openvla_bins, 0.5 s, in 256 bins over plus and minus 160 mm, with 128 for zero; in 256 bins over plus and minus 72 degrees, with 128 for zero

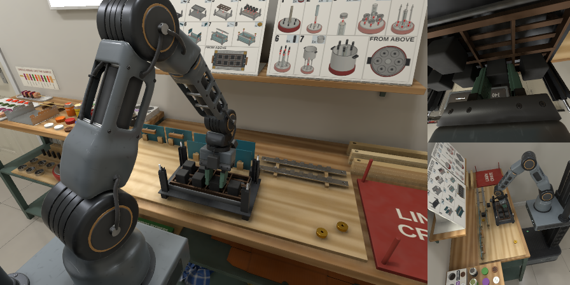R 7 116 713, -6 95 30, 94 16 -31, 33. Base. Camera 560, -3 -85 -52

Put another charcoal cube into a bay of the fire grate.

128 128 128 128 128 128 117 128 128 128
